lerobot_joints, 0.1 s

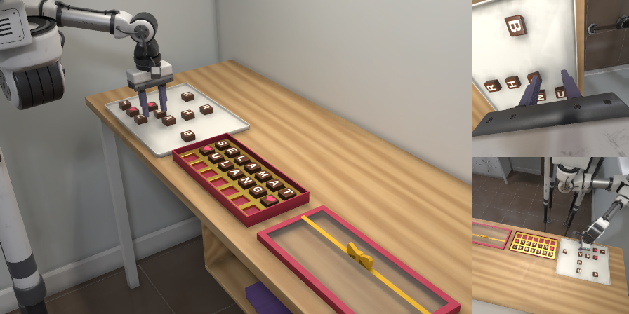R joints -96 100 97 127 -94 -78 56, 563 204 69, 1 -1 -100, -100 -5 -1, 42. Torso joints 602. Base. Camera 62 -1114 706, 43 76 -50, 86 -51 -4
{"j1.pos": -95.7, "j2.pos": 99.6, "j3.pos": 96.6, "j4.pos": 127.5, "j5.pos": -94.0, "j6.pos": -78.3, "j7.pos": 56.5, "grip.pos": 38, "t1.pos": 601.9, "forward.pos": 0.0, "left.pos": 0.0, "turn_left.pos": 0.0}

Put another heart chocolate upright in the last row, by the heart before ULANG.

{"j1.pos": -100.7, "j2.pos": 99.1, "j3.pos": 97.4, "j4.pos": 121.2, "j5.pos": -93.8, "j6.pos": -78.6, "j7.pos": 67.5, "grip.pos": 38, "t1.pos": 602.1, "forward.pos": -0.1, "left.pos": 0.1, "turn_left.pos": 0.0}
